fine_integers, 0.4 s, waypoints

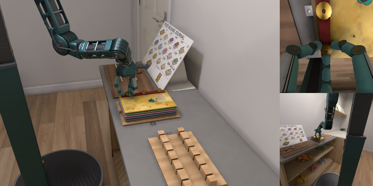R 353 -253 76, 0 -1 -100, -74 -67 0, 24, tips 0 -20 153, 17 10 153, -18 11 153. Base. Camera -73 -1148 630, 42 76 -49, 88 -48 0
35332,-25285,7612,28675,-12680,87,2407,0,-1987,15285,1731,999,15266,-1832,1058,15264,0,0,0

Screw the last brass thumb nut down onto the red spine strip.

35330,-25298,7615,29939,-9361,-55,343,0,-591,14639,70,6,14382,-187,74,14381,-9,0,-5
